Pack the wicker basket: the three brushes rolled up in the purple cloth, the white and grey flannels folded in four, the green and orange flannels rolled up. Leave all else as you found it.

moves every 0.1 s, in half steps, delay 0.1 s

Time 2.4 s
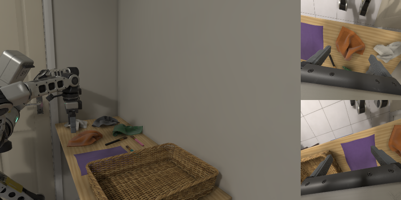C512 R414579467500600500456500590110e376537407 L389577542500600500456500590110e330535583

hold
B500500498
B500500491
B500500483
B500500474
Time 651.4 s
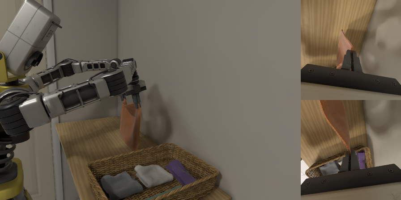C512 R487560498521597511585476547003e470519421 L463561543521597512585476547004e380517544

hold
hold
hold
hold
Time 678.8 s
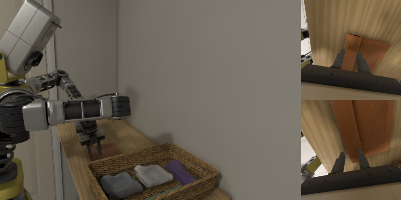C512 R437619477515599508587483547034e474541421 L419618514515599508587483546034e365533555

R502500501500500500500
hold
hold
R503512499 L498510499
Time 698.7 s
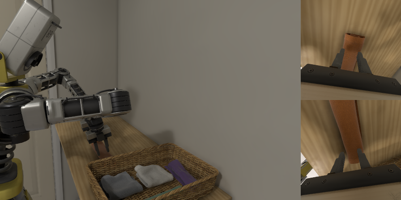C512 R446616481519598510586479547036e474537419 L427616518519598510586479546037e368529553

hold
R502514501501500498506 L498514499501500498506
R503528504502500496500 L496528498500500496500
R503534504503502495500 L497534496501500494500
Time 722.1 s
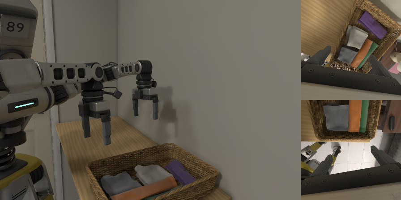C512 R459565403508599493572489431110e419511344 L497562464507599493572490431110e449519523

hold
hold
hold
hold
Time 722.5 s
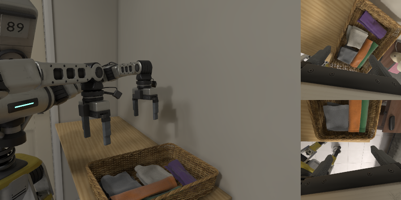C512 R459565403508599493572489431110e420511344 L497562464507599493572490431110e449519523

done
